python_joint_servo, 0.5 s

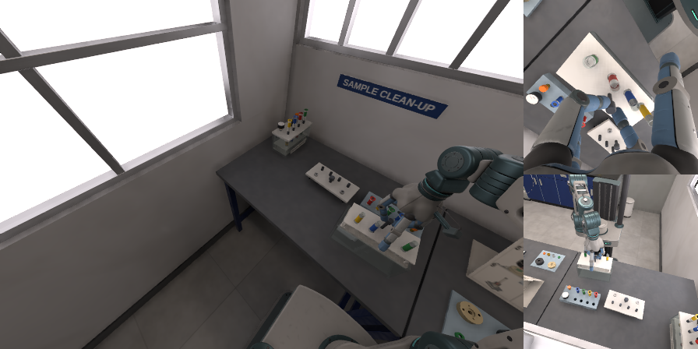R joints 40 -69 3 106 -10 71 -55, 462 78 216, -4 5 -100, -6 100 5, 10, tips 0 -14 156, 108 0 151, 0 15 157, -98 0 156. Torso joints 585. Base. Camera -2 215 734, 49 44 -76, 67 -74 0
arm.servo_j([0.692, -1.197, 0.054, 1.850, -0.176, 1.241, -0.959])
arm.gripper.move(0.010)
arm.move_thumb(0.000, -0.014, 0.156)
arm.move_index(0.108, 0.000, 0.151)
arm.move_middle(0.000, 0.015, 0.157)
arm.move_ring(-0.098, 0.000, 0.156)
torso.move(0.585)
base.move(0.000, 0.000, 0.000)

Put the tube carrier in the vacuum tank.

arm.servo_j([0.697, -1.206, 0.063, 1.875, -0.160, 1.208, -0.972])
arm.gripper.move(0.001)
arm.move_thumb(0.000, 0.019, 0.132)
arm.move_index(0.109, 0.000, 0.150)
arm.move_middle(0.000, -0.037, 0.099)
